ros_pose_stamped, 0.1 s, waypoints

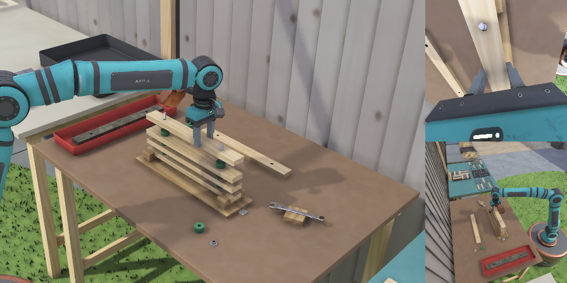R 654 -430 178, 0 0 -100, -98 22 0, 43. Camera -587 -1222 1052, 73 45 -51, 54 -84 3
pose: {position: {x: 0.6540, y: -0.4301, z: 0.1784}, orientation: {x: 0.625, y: -0.780, z: 0.000, w: 0.003}}
gripper: {position: 0.0435}

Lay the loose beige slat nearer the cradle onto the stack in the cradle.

pose: {position: {x: 0.6541, y: -0.4298, z: 0.1570}, orientation: {x: 0.627, y: -0.779, z: -0.001, w: 0.001}}
gripper: {position: 0.0349}
